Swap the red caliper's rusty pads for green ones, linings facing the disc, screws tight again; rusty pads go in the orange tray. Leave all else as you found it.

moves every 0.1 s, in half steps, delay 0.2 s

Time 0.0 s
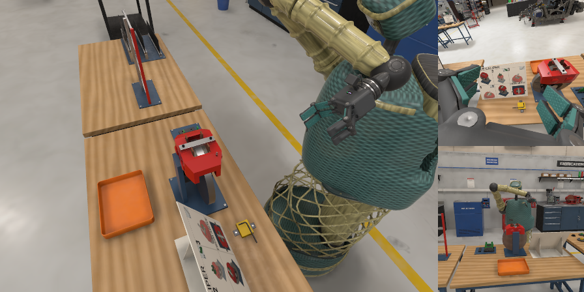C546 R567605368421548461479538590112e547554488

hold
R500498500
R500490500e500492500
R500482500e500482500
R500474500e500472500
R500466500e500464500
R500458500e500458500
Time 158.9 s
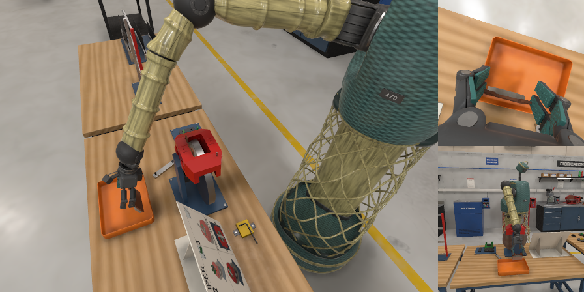C546 R414701376471595487461500592087e488550428

hold
hold
hold
hold
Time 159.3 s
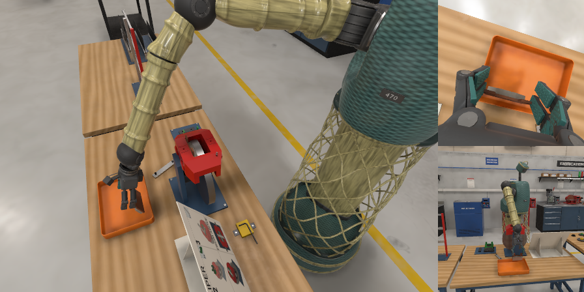C546 R414702376471595488461500592087e488551427

R504494499
hold
hold
hold
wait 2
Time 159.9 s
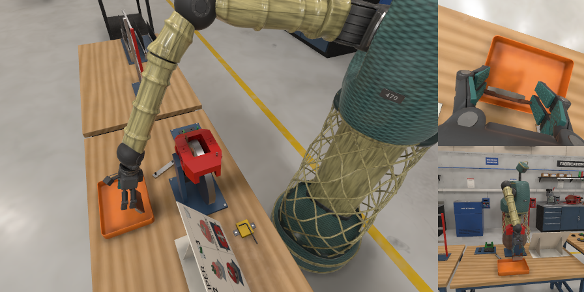C546 R414702376471595488461500592087e488551427

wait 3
R502508500500500498500
R500522500
R498538502
R498544500
R493538497
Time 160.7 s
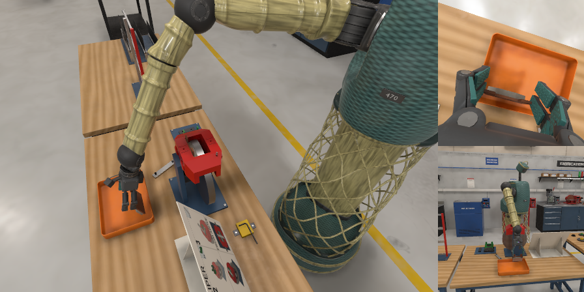C546 R414705376472595488461500592087e487553428

R486526493
R481520490
R477528491500500500500
R475534491
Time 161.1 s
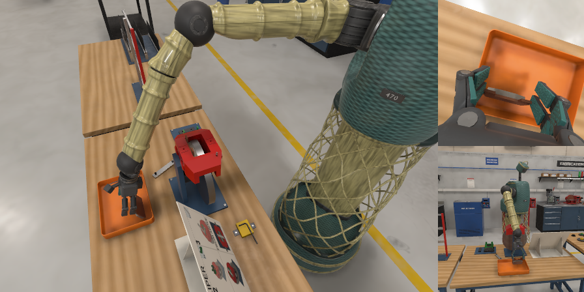C546 R411712375472595488461500592088e486562428

R478540493
R480534492
R486530493
R490528492
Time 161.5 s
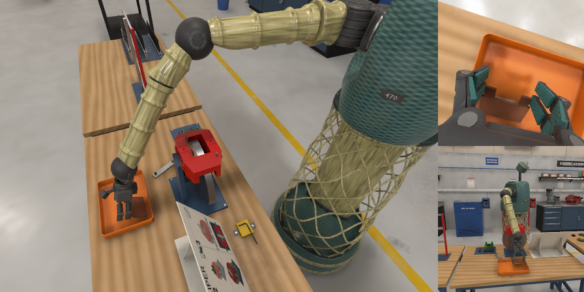C546 R405720373473596488461501592088e486576428

R493526495
R497518497
hold
hold
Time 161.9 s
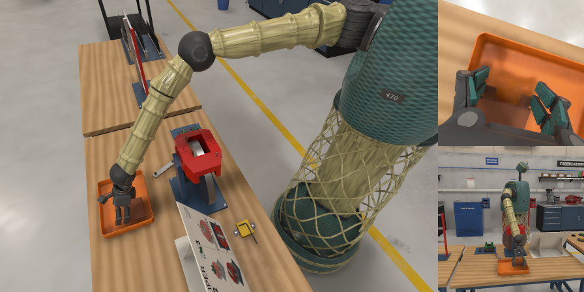C546 R403725372473596488461500592088e487583427

hold
R500498500500500500510
R500500500500500500509
hold
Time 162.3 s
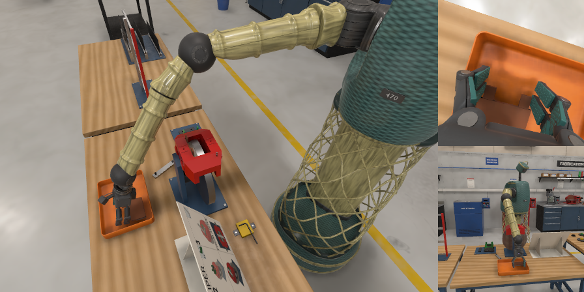C546 R403725372472595488461500592088e487583427

hold
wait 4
R500498500
hold
hold
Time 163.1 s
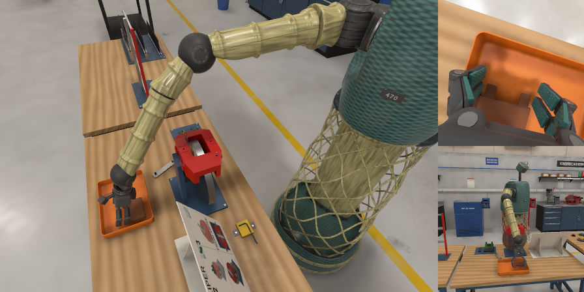C546 R403725372472595488461500592097e487583427

R500484500500500500504
R500466502
R503442512
R506426527498500502500
R509420557499500504500
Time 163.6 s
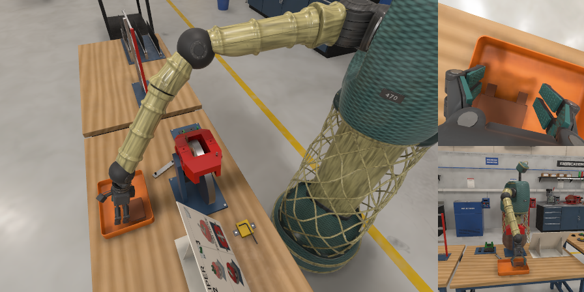C546 R403719373472595488461500592101e486576429

R512424588499500504500
R514434606499500504500
R514438610499500504500
R515438613499500504500
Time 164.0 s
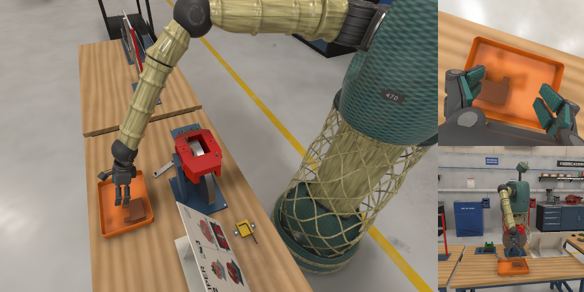C546 R405703389468594486461500592101e485555439

R517438613499500504500
R519440613499500504500
R524442614497500507500
R535450611497500507500
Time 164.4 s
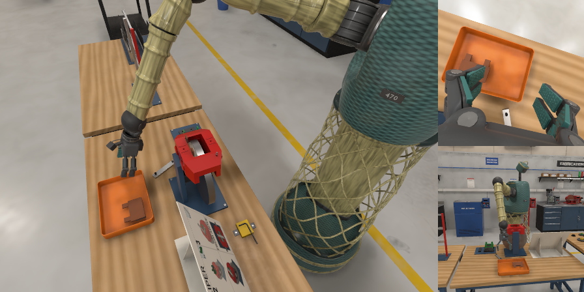C546 R408690413465592484460500592101e487537454

R549460608499500506500
R564470602500500508500e526436478
R577480595498500509500e523448456
R589492587498500509500e517466441
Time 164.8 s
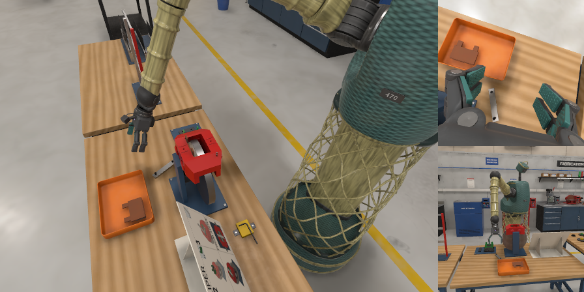C546 R416682433461590482460501592101e491525459

R598502578498500509500e511484440
R603510575498500509500e505506423
R605512573498500509500e499520431
R606512570498500509500e494538430
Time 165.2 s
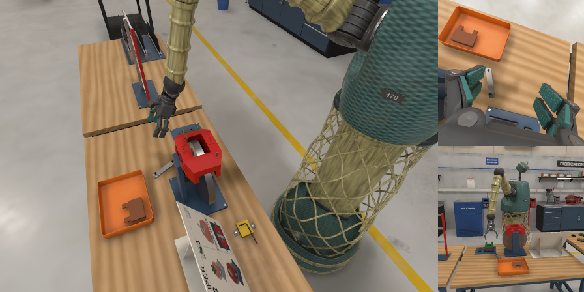C546 R438682454454586479460501592101e495517445

R604514569498500509500e489546451
R603524567498500509500e479554490
R598534564498500509500e473560525
R582548553e471570533
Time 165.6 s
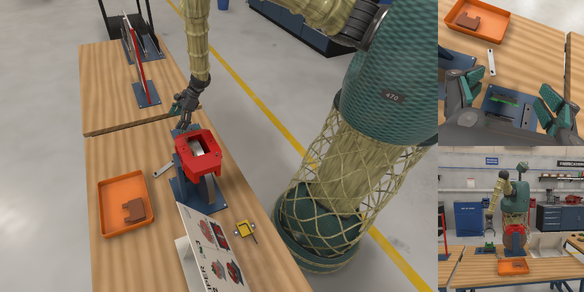C546 R458684467449583477460500592101e494523436

R561556535498500502500e473574527
R541548517e481572496
R526536508e489564468
R513516501e497540468
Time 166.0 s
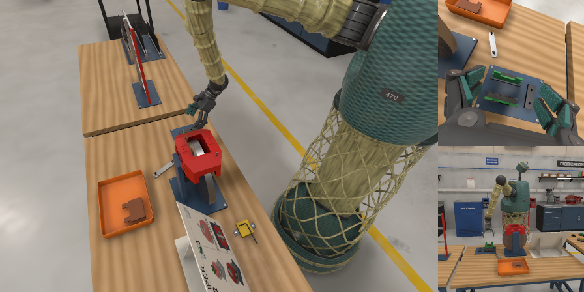C546 R473694477446581476460500592101e488537441

Re500514484
hold
R500500500
hold
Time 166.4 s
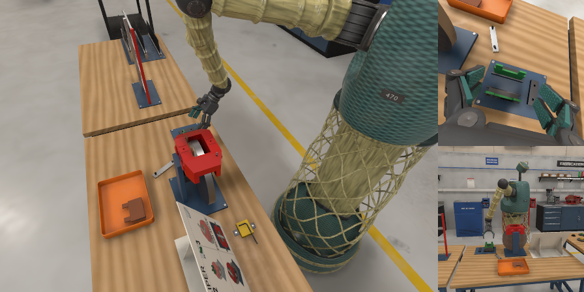C546 R476697478446581476460500592101e487545436

hold
hold
hold
hold
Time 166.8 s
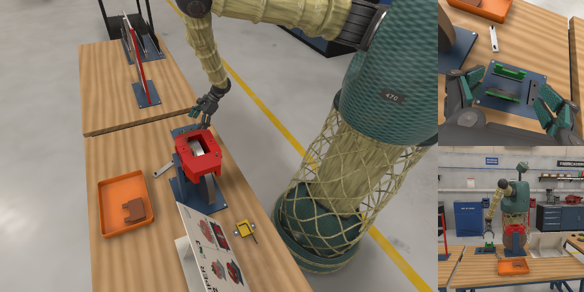C546 R475698478447581476460500592101e487545436

hold
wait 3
R502510498e500524480
R501524496e501552449
R500540492e502572438
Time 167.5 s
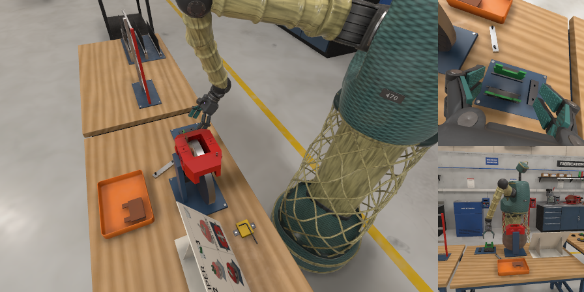C546 R475698478446581476460500592101e487545436

R500546492e504578446
R501540496500500502500e504566456
R504528499e505552468
R504514501e503528485
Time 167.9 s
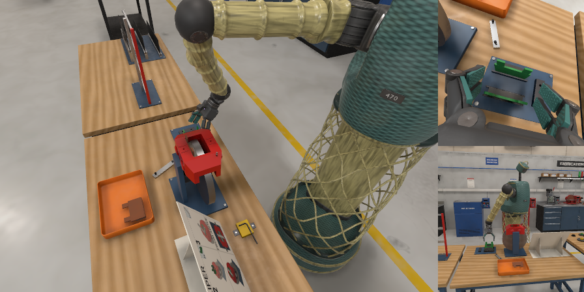C546 R475706477447581476460500592101e487559425

hold
hold
R500498500500500500460
R500500498500500500460
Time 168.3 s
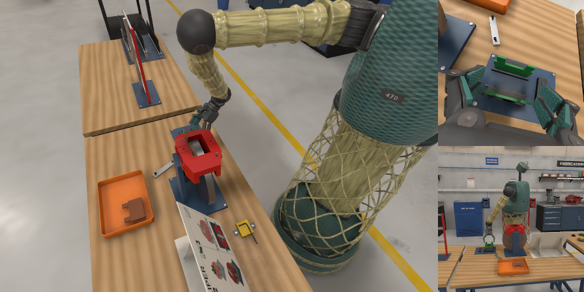C546 R476709477446581476460500592101e488566421

R500500498500500500460
R502500500500500500490
R502500500500500500490
R502500500500500500490
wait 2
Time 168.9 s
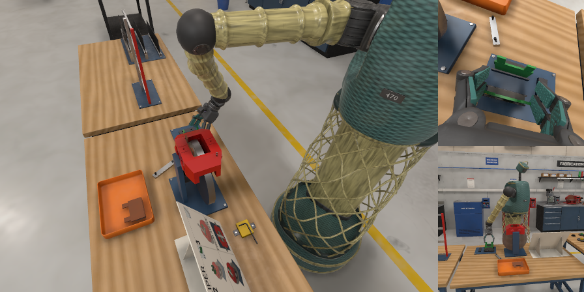C546 R476709477446581476460500592087e488566421

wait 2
R500486500
R500468498
R500440498498504498500
R501416494493510497500
R494396483480530492500e526410461
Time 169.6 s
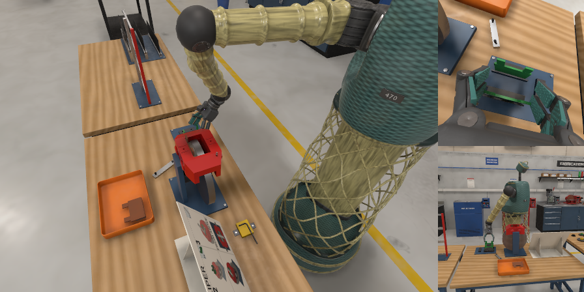C546 R475705477446581476460500592087e489563420

R485388471466550487500e541414429
R479386462460560485500e551418419
R479390460460562485500e558422419
R479396464460562485500e557414442
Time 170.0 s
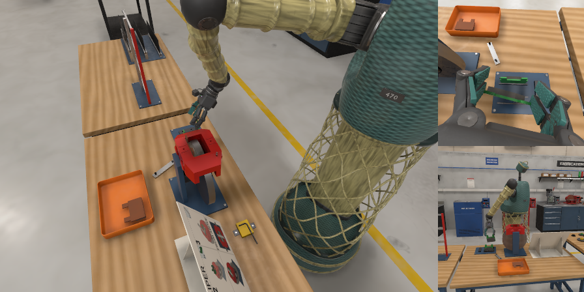C546 R473684472447581476486520597087e494545412

R480404468462558484500e548384495
R481406469462556486500e546358539
R483404469462556486500e554350558
R484404467462554486500e562352566
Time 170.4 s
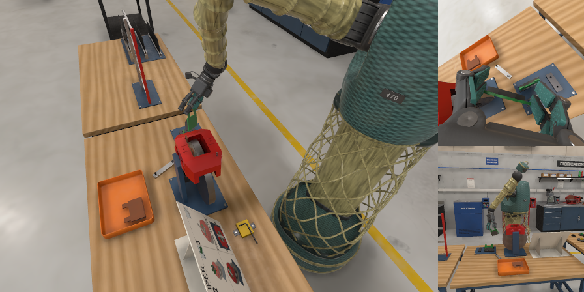C546 R468660464446581477537547580087e508517405

R486400458464550486500e574358565
R491398449468546487500e587366560
R500400434478530493500
R510408418491508498500
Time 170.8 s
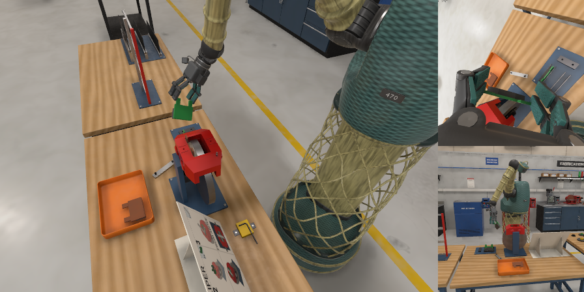C546 R465642456446581477564557551087e519494415

R524434406512480506500e594448446
R536460404530454514500e579470441
R540482407541438517500e572496418
R543494417543430519500e571530377
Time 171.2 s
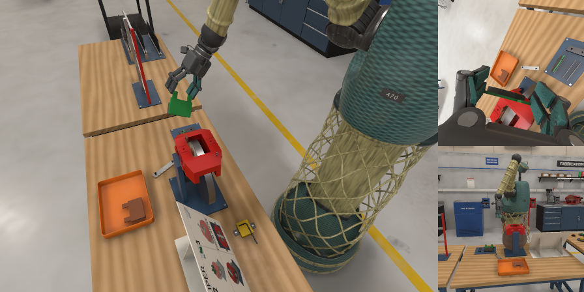C546 R470625436446581477559556559087e544474409

R545502418546428520500e579558349
R545504416546428520500e575542387
R543502419546430520500e565512444
R541500429543434517500e555488481
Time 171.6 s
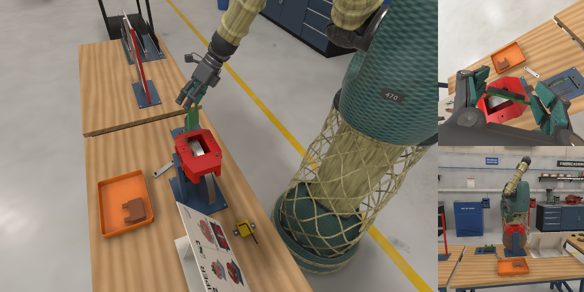C546 R479625418446581477510533594087e561482382

R536504443536442514500e541488493
R527510449529452512500e527494492
R518518463520470508500e505502497
R510524481509484504500e483504506
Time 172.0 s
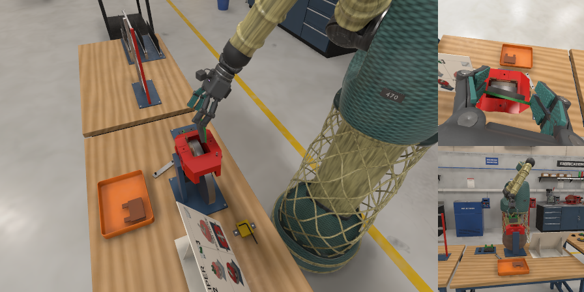C546 R486626407446581477470508595087e571481377

R505522497502494502500e476504512
Re486500509
hold
hold
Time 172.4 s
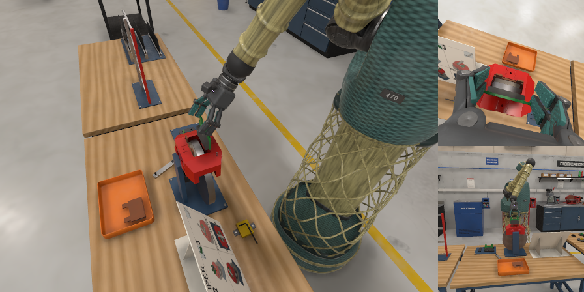C546 R488632403446581476460500592087e569482377

hold
hold
hold
hold
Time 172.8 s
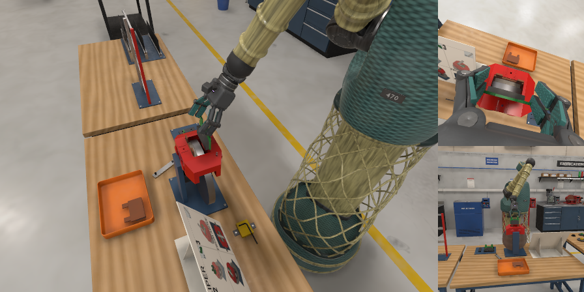C546 R488631403446581476460500592087e569482377

hold
R502498500
R500502500502498500500e494498508
R498506500e485498514
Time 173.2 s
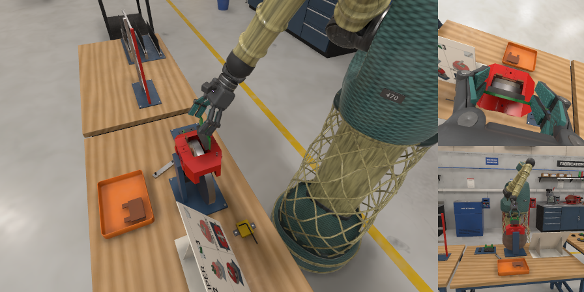C546 R488631403446581476460500592087e569482377

R498508500e481498515
R500510500e480498513
R502508500e486500509
R502508502
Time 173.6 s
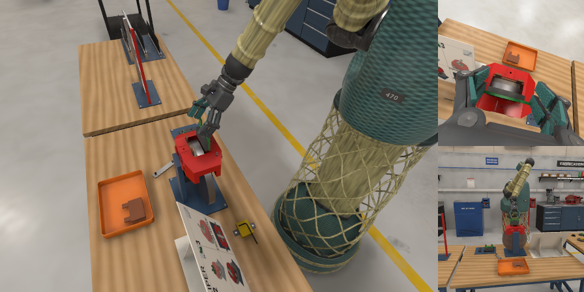C546 R487634403446581476459499591087e565482379

R502508502
R502508500
R502510500
R504510501
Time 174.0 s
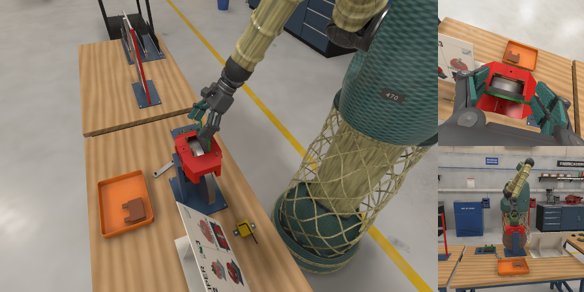C546 R487636403446581476459500591087e563484378

R504508501
R502508502
R502508500
R502510500
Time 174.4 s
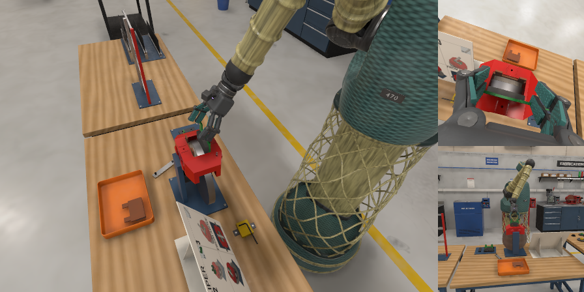C546 R488638403446581476459500591087e562487376

R502510500
R502508500
R500508500
R500508502
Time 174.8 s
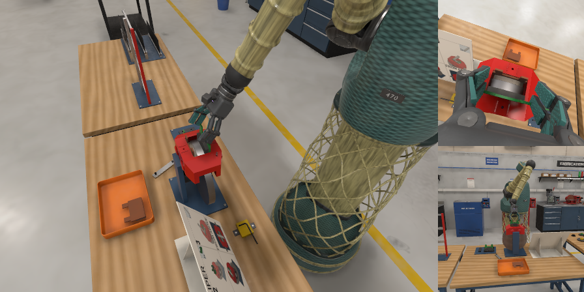C546 R488641403446581476459499591087e560489374

R502508502
R502508500
R502508500502500500500
R502508500
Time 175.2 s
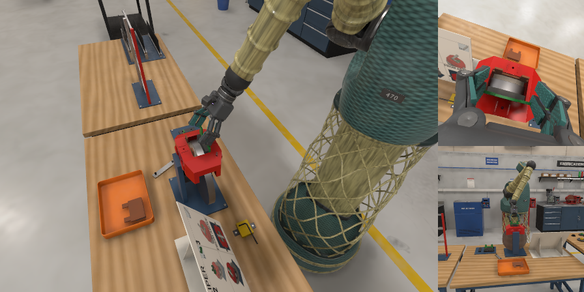C546 R487644403446581476459500591087e559492373

R502510500
R500510500
R500508500
R502508500e490506502
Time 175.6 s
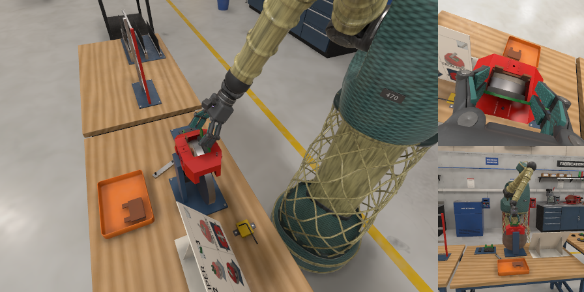C546 R487646403446581477459499591087e558495371

R502508502e490508500
R502508502
R502510500
R502510500
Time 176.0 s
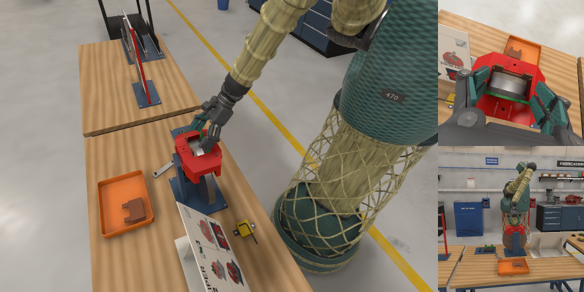C546 R487648403446581477459499591087e556496371

R500506500
R500496500
hold
R502498500
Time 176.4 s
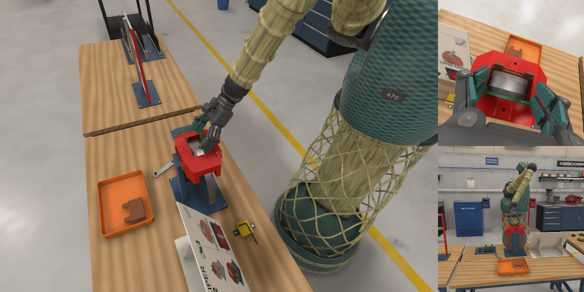C546 R487649403446581477459499591087e555498370

hold
hold
hold
R500498500500500500513
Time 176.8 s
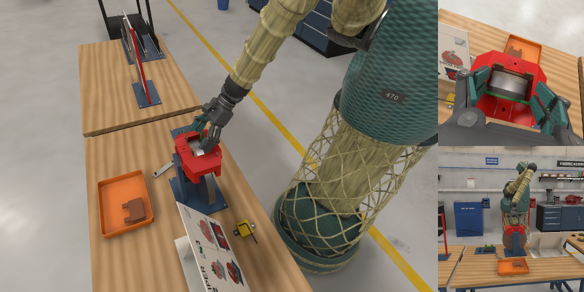C546 R488649403446581477459499591087e556498370

hold
hold
hold
hold
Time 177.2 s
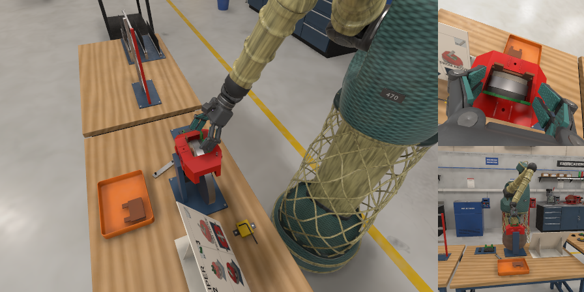C546 R487649403446581477459499591101e556498370

hold
R488496494498500502500
R473492488497500503500
R455494481497502503500
R446500479497502503500
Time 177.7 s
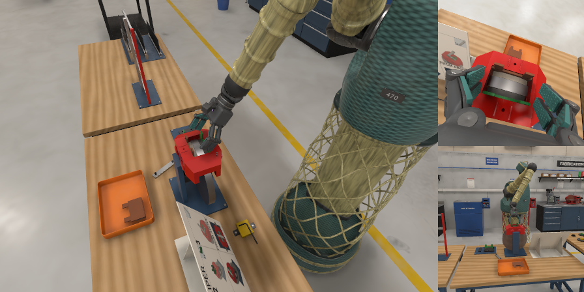C546 R486649402446580476459499591100e555498370

R452506480498500502500e479510507
R466510485e482512504
R482506492e490510500
Re498504498
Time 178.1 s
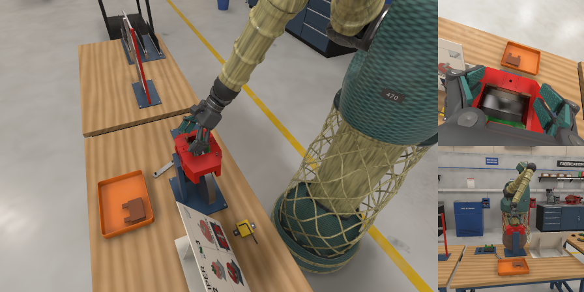C546 R476649398444579475460501592101e552498372

hold
hold
R500500500500500500460
R500500500500500500460
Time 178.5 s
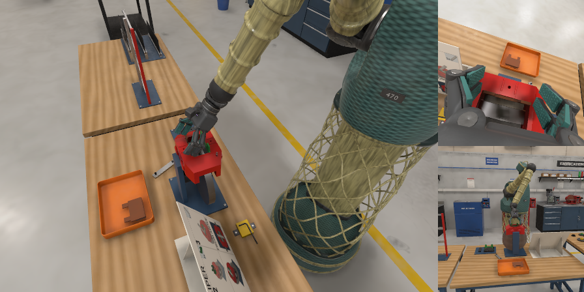C546 R474650397444579475460500592101e551499372

R502500500500500500460
R502500502500500502460
R502500500500500500490
R500500500500500500490
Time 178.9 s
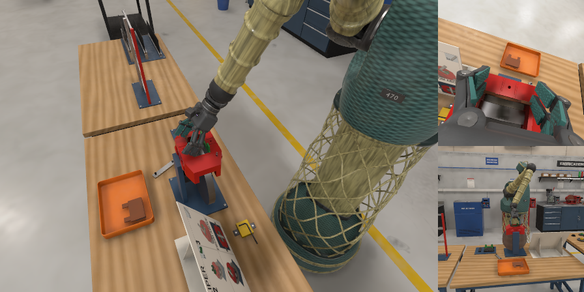C546 R474650397444579475460500592087e551500372

R500500500500500500490
hold
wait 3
R500484500
R500466500
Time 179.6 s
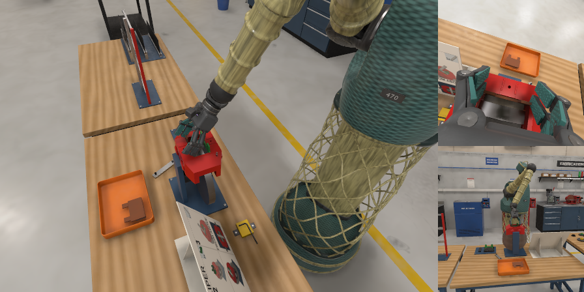C546 R474650397444579475460500592087e551500371

R502440500e526438535
R502418502e534420552
R496412501501500496500e532408571
R487424499504500491500e519416586
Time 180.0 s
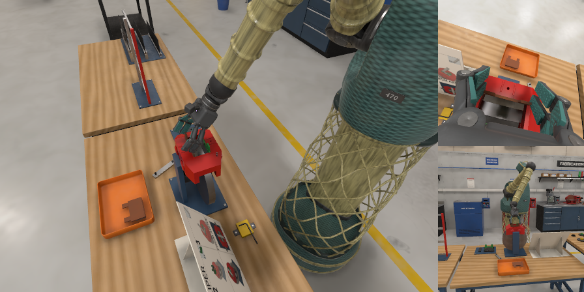C546 R474642397444579475460500592087e556489378

R467452497504500491500e488436591
R449478501504500491500e457464590
R423496505504500491500e426482601
R408500509502502489500e411494612
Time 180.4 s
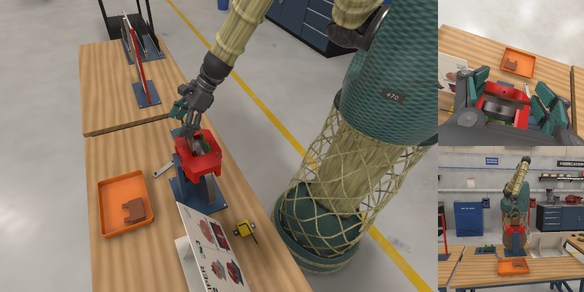C546 R470628397448582477460500592087e554475395

R418500508502502491500e420500602
R434498507503500493500e436504590
R446498504503500493500e437508602
R448498504501500494500e429512631
